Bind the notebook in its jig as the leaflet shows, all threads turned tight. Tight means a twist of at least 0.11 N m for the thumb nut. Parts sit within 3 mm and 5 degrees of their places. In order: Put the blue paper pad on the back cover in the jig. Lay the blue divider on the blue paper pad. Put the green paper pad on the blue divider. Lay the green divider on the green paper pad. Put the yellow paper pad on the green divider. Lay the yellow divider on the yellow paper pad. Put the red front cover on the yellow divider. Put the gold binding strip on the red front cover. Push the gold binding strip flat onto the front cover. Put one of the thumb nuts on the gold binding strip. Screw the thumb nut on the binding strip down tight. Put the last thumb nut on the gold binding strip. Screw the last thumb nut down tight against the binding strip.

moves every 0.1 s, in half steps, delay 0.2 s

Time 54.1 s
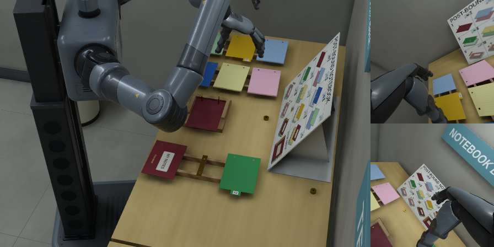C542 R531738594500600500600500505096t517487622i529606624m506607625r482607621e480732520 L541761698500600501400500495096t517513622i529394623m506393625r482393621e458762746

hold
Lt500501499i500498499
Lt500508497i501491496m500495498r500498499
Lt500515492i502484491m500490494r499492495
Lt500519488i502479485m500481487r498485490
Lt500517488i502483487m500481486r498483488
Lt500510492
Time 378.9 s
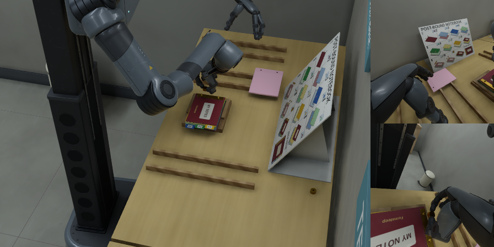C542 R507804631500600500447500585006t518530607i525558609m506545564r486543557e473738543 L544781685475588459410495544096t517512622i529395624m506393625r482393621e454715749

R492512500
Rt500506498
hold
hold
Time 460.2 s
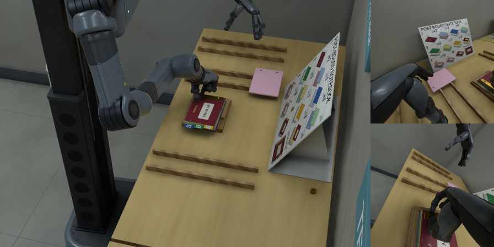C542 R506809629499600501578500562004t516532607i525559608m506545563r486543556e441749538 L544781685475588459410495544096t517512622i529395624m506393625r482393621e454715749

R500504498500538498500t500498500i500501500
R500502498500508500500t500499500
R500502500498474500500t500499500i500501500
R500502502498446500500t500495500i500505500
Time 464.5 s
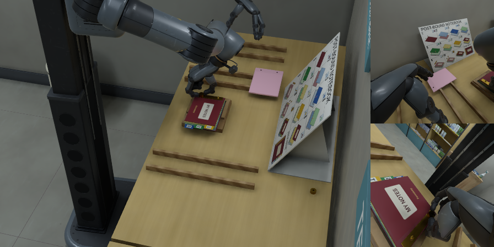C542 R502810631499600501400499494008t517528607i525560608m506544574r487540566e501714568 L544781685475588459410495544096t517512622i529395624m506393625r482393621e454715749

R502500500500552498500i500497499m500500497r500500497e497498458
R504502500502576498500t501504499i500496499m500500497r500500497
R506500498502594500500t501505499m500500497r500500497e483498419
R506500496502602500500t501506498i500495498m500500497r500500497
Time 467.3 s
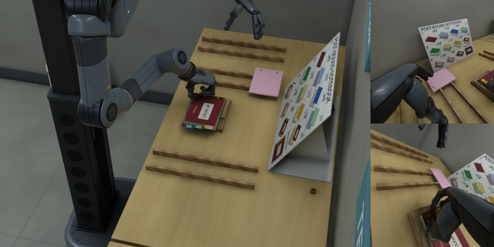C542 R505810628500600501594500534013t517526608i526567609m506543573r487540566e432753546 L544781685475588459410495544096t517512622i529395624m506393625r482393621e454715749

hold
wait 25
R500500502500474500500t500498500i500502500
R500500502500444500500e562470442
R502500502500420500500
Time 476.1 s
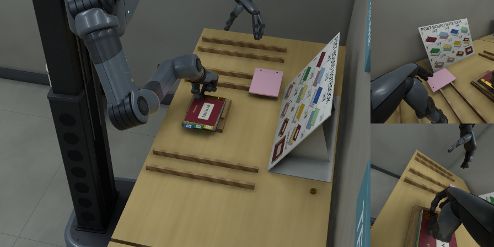C542 R505809629499600501574500567004t515531607i525559608m506545563r486543556e444747537 L544781685475588459410495544096t517512622i529395624m506393625r482393621e454715749

R500504496496532498500t500498500i500501499
R502504496498512498500t500497500i500502499
Rt500496500i500502500
R500500500500502500500t501494500i501507500m500499503r500499503
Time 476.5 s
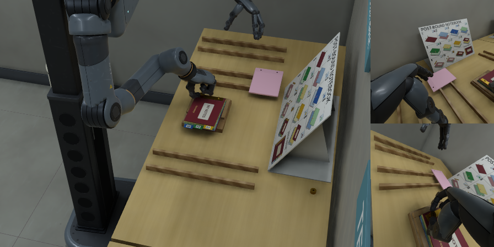C542 R505810628499600501594500535006t515530607i525560608m506545563r486543556e434752545 L544781685475588459410495544096t517512622i529395624m506393625r482393621e454715749

Rt501497500m500500506r500499505
Ri500504500m500500506r500500506
Rt501500501m500500506r500499506
Rm500500505r500499505
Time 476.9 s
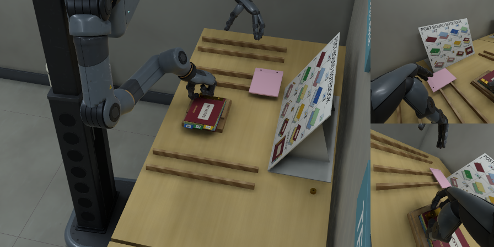C542 R505810628500600501594500534013t516525607i526566608m506544566r487542559e434753545 L544781685475588460410495544096t517512622i529395624m506393625r482393621e454715749

Rm500500505
Rm500500503r500499502
hold
hold
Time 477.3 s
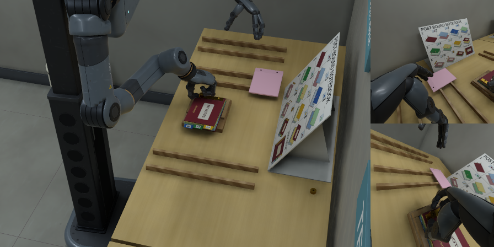C542 R505810628500600501594500534014t517525608i526567608m506544574r487541566e434753545 L544781685475588460410495544096t517512622i529395624m506393625r482393621e454715749

hold
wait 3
R500500500500474500500t500499500i500502501e529486471
R502500500498444500500
R504502500498420500500i500501500
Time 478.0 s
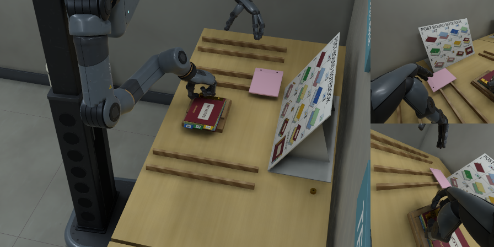C542 R505810629500600501591500541014t517525608i526567609m506544575r487540566e436752543 L544781685475588459410495544096t517512622i529395624m506393625r482393621e454715749

R502500502500404502500e626424432
R502500502500402502500
R504498500500404502500
R502498500500416502500
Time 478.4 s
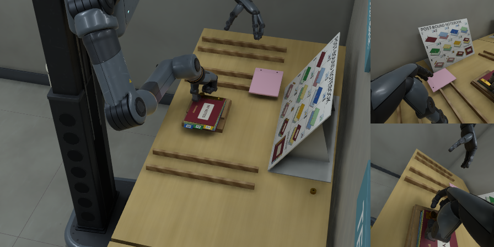C542 R505810630500600500546500589015t517524608i526568609m506544575r487540566e461737530 L544781685475588460410495544096t517512622i529395624m506393625r482393621e454715749

R504496500500428502500
R502498500500434502500
R504498498500436500500e588418557
R502498498498434500500e554458554
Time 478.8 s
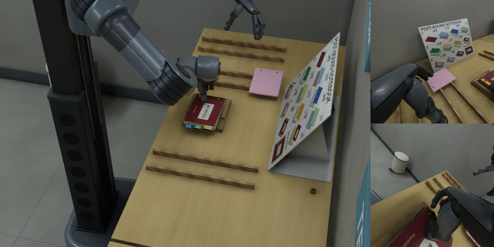C542 R505810631500600500495500600015t517524608i526568609m506544575r487540566e483720532 L544781685475588460410495544096t517512622i529395624m506393625r482393621e454715749

R496496502498432502500
R494496506498424504500
R496498506500410502500
R496498504500398502500e521514581
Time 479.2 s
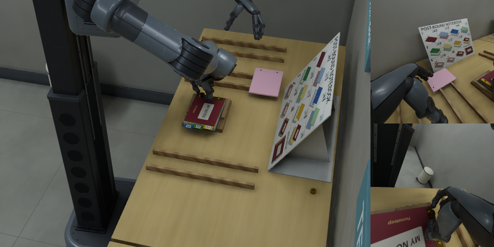C542 R505810631501600500447500585015t517524608i526568609m506544575r487540566e497709543 L544781685475588460410495544096t517512622i529395624m506393625r482393621e454715749

R494498504498394502500
R496496504498404502500
R496498502498422500500e513498572
R498498500498448500500
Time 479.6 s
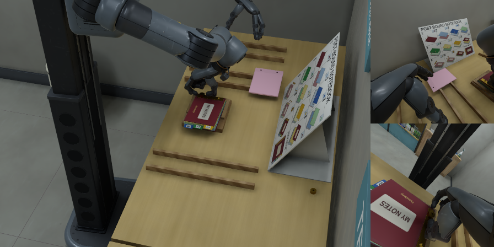C542 R504810631500600501403499525015t517524608i526568609m506544575r487540566e500712559 L544781685475588460410495544096t517512622i529395624m506393625r482393621e454714749

R500500498498476500500
hold
R500500498
hold
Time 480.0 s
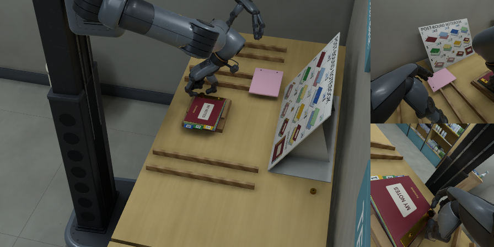C542 R503810631499600501400499493015t517524608i526568609m506544575r487540566e502712570 L544781685475588459410495544096t517512622i529395624m506393625r482393621e454715749

hold
hold
hold
hold
hold
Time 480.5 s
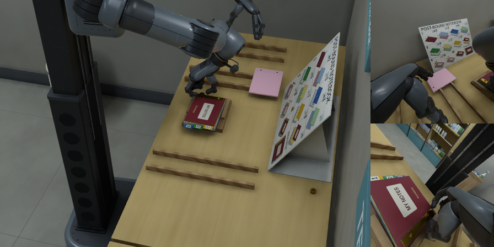C542 R503810631500600501400500493015t517524608i526568609m506544575r487540566e502712570 L544781685475588459410495544096t517512622i529395624m506393625r482393621e454715749

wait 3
R500502498t500504500i499496500
R498504498t501504499i500497499
R498502498t500502500i500499500
Rt500503500i499496500
hold
Ri500496500
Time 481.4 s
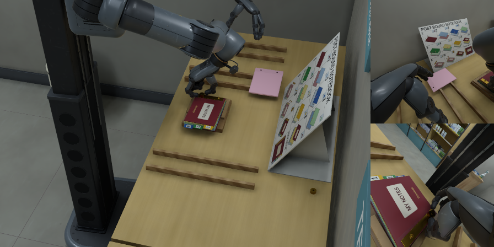C542 R503810631500600501400500493011t517528607i526566608m506544575r487540566e502712569 L544781685475588459410495544096t517512622i529395624m506393625r482393621e454715749

Rt500502500i499495500
Rt500503500
Rt500498500i499495500
Rt501504497i500495497m500500499r500500499
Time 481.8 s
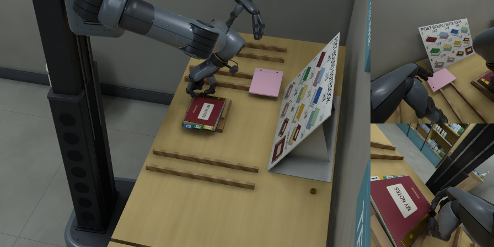C542 R503810631500600501400500493006t517530608i525560609m506544575r487540566e502712569 L544781685475588459410495544096t517512622i529395624m506393625r482393621e454715749

Rt502513494i499489493m500500497r500500497
Rt503521489i499484488
Rt503519491m500500497r500500497
R500500500500508500500t503521490i498481488m500500497r500500497
R502500500500542500500m500500497r500500497
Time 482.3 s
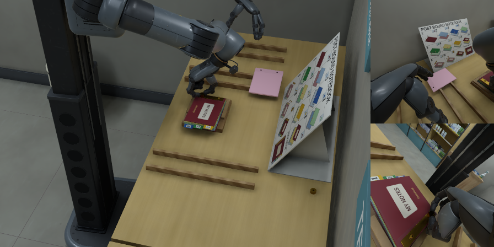C542 R503810631500600501400500493004t517531607i525558608m506544572r487540564e502712569 L544781685475588459410495544096t517512622i529395624m506393625r482393621e454715749

R504502500500578500500m500500497r500500497e492500436
R504504498502594498500i498481486m500500497r500500497
R506504498502598498500
R506504498502598500500t508520489m500500497r500501498e479490423
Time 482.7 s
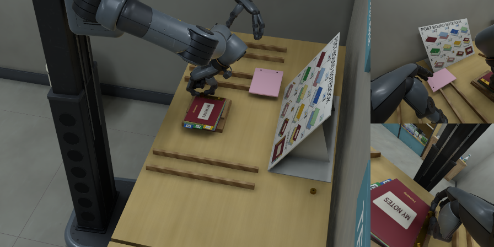C542 R504810631500600500409500541003t513532607i525558609m506544568r487540560e500712557 L544781685475588459410495544096t517512622i529395624m506393625r482393621e454715749

R508506496502596500500
R510506494502584498500
R510506492500570498500m500501498r500501499
R508506492500560500500
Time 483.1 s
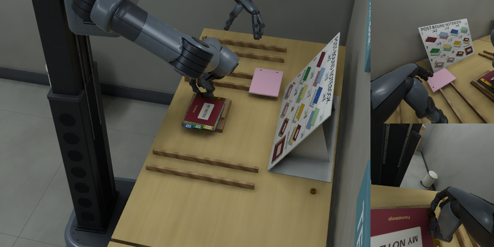C542 R504810631500600500456500590003t513532607i525559609m506544565r487541558e496709543 L544781685476588459410495544096t517512622i529395624m506393625r482393621e454715749

R506506492502540500500
hold
R504504494500504500500
hold
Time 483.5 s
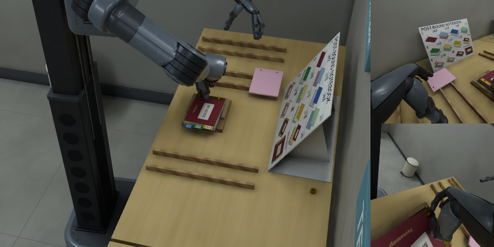C542 R505810631500600501484499599003t514532607i525559609m506545563r487542557e493710537 L544781685476588459410495544096t517512622i529395624m506393625r482393621e454715749

hold
hold
hold
hold
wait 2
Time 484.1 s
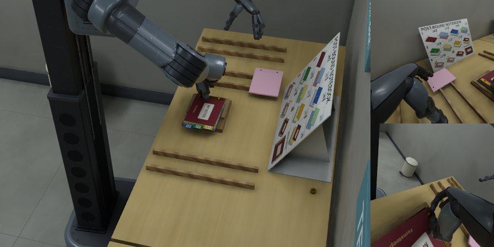C542 R505810631499600501485499599003t514532607i525559609m506545563r487542557e493710537 L544781685475588459410495544096t517512622i529395624m506393625r482393621e454714749

Rt509520490i499480486r500501499
hold
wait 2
R500506496500528500500e451550468
R500506494500558500500
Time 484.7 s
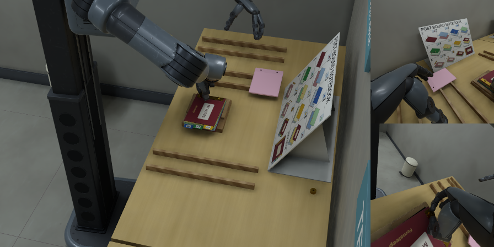C542 R505810631500600501485499599003t516532608i525559609m506545563r486543556e493710537 L544781685475588459410495544096t517512622i529395624m506393625r482393621e454714749

R500506492500558500500
R500506494500532500500
R500506496
hold
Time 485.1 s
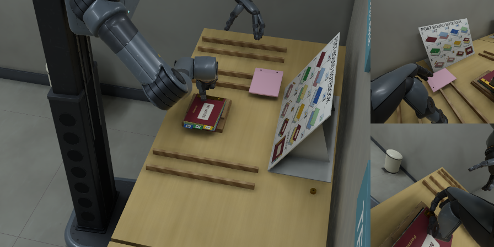C542 R505809630499600501518499598004t516532608i525559609m506545563r486543556e476725529 L544781685475588460410495544096t517512622i529395624m506393625r482393621e454715749

hold
hold
hold
hold
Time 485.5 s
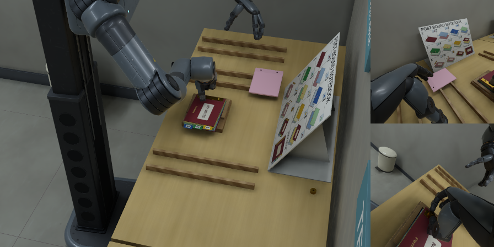C542 R506809630499600501519499598004t516532608i525559609m506545563r486543556e476725529 L544781685475588459410495544096t517512622i529395624m506393625r482393621e454715749

hold
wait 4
R500506498500506500500i499480485
R498508498500530500500
R498508498500550500500
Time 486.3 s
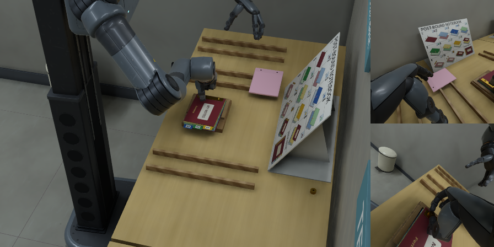C542 R506809630499600501519499598004t516532608i525559609m506545563r486543556e476725529 L544781685475588459410495544096t517512622i529395624m506393625r482393621e454715749

R498506496500538500500
R498506498498516500500
hold
hold
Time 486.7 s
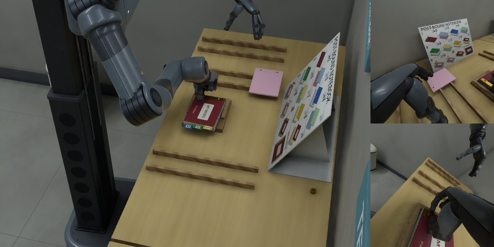C542 R506809629500600501544499590004t515532607i525559609m506545563r486543556e463735529 L544781685476588459410495544096t517512622i529395624m506393625r482393621e454715749

hold
hold
hold
hold
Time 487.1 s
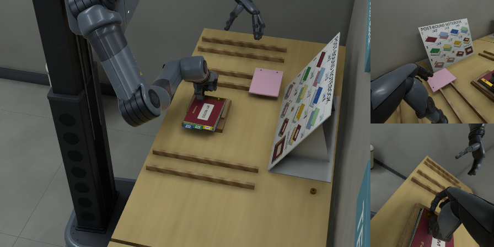C542 R506809629499600500544500590004t515532607i525559609m506545563r486543556e463735529 L544781685475588459410495544096t517512622i529395624m506393625r482393621e454715749

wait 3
Rt509520490i499479484
R498506498500504500500
R498508498500532500500
R498506498500566500500
R496506498500556500500
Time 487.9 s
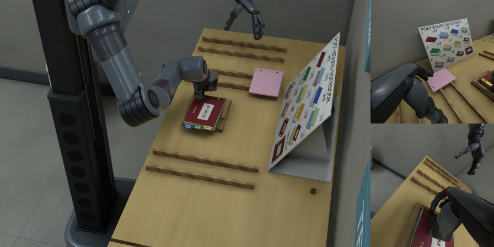C542 R506809629499600501553500585004t517532607i525558609m506545563r486543556e459738530 L544781685475588459410495544096t517512622i529395624m506393625r482393621e454715749

R496506500500526500500
hold
hold
hold
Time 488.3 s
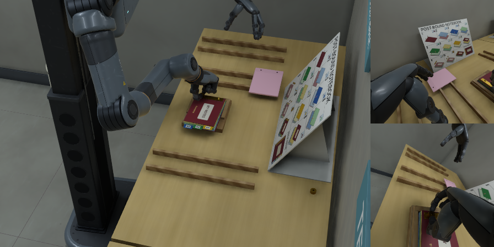C542 R506809628499600501572500569004t517532608i525558609m506545563r486543556e448745534 L544781685475588459410495544096t517512622i529395624m506393625r482393621e454715749

hold
hold
hold
hold
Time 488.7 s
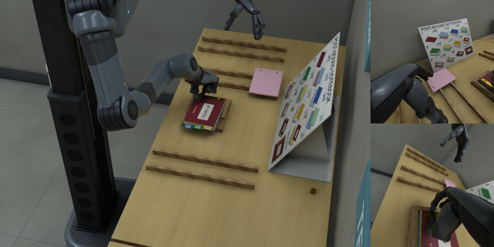C542 R506809628499600501572500569004t517532608i525558609m506545563r486543556e448745534 L544781685475588460410495544096t517512622i529395624m506393625r482393621e454715749

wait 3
R496506500500530500500
R496506498500554500500
R496506498498540500500
hold
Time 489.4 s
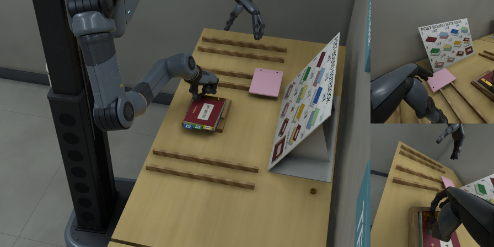C542 R506809628499600501581500558004t517532608i525558609m506545563r486543556e445747536 L544781685475588460410495544096t517512622i529395624m506393625r482393621e454715749

hold
R498506500500502500500
hold
hold
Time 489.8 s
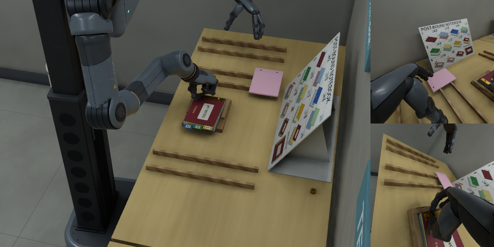C542 R506810628500600501588500548004t516532608i525558609m506545563r486543556e439750540 L544781685475588460410495544096t517512622i529395624m506393625r482393621e454715749

hold
hold
hold
hold
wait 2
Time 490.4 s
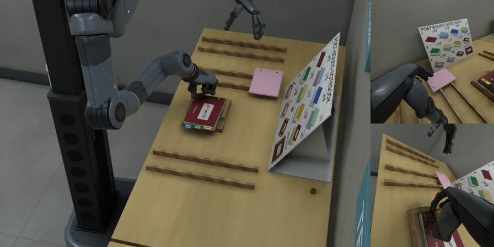C542 R506810628500600501588500548004t516532608i525558609m506545563r486543556e438750540 L544781685475588459410495544096t517512622i529395624m506393625r482393621e454715749

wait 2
Rt506514494i499485490
Rt502503499i500496498
Rt500499500i500501500
Rt500498500i500502500
Rt500498500i500503500
Rt500497500i500503500
Rt501493501i501508500m500499503r500499503
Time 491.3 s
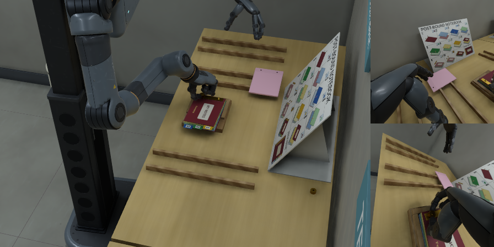C542 R506810628500600500588500548006t515530607i525560609m506545563r486543556e438750540 L544781685475588459410495544096t517512622i529395624m506393625r482393621e454715749

Rt502490500i501508500m500500506r500498506
Rm500500506r500497507
Rt501498500m500500506r500499506
Rt500502500m500500505r500500505
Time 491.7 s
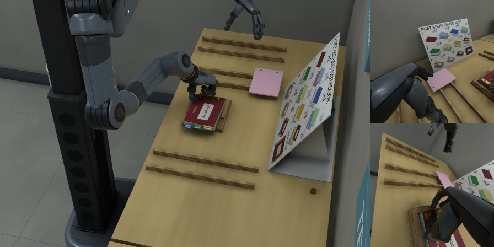C542 R506810628500600500588500548018t517522608i526568609m506545567r487541560e438750541 L544781685475588459410495544096t517512622i529395624m506393625r482393621e454715749

Rm500499505
hold
Rt500501500
hold
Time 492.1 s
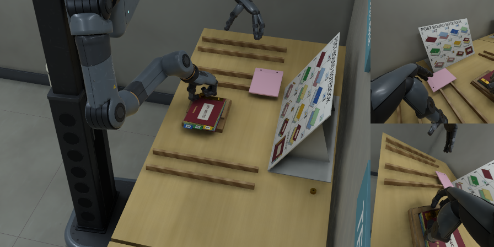C542 R506810628500600500588500548018t517523607i526569609m506544574r487540566e438750541 L544781685475588459410495544096t517512622i529395624m506393625r482393621e454715749

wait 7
R500500500500478500500i500499500
R500500500500452500500e558466456
R502500502500432500500
R502500502500418502500
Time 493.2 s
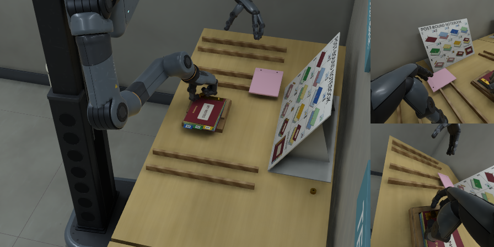C542 R506810628500600500578500562016t517524607i526569609m506544575r487541566e444747536 L544781685476588459410495544096t517512622i529395624m506393625r482393621e454715749

R502498500500412502500
R502496500500412502500
R502498502500420502500e646384511
R502498500500430502500
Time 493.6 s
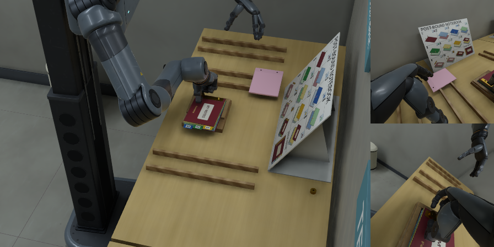C542 R505810630500600500525500597016t517524607i526568609m506544575r487541566e471729529 L544781685475588460410495544096t517512622i529395624m506393625r482393621e454715749

R504498498498436500500e610394554
R504498498498436500500e576428557
R500498500498436502500
R494496504498438502500
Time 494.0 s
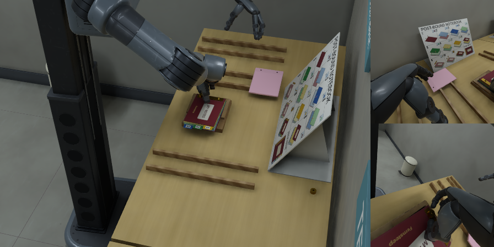C542 R506810630501600500480500598016t517524607i526568609m506544575r487541566e491712536 L544781685475588460410495544096t517512622i529395624m506393625r482393621e454715749

R494496506500442502500
R494498504500456502500
R498498502500480502500
R500500500
